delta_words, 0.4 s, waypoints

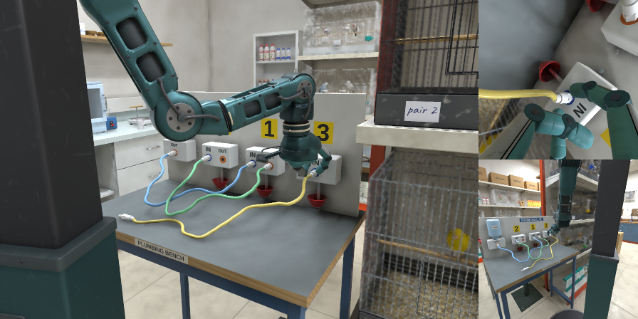R 175 242 830, 34 72 60, 35 -69 63, 38, tips 0 30 107, 22 13 152, -22 13 152. Base. Camera 1236, 0 24 97, 100 2 0

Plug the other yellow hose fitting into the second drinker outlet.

R left 92 up 12 near 9 ccw 20 open 1i501500500m500500500 B500500500
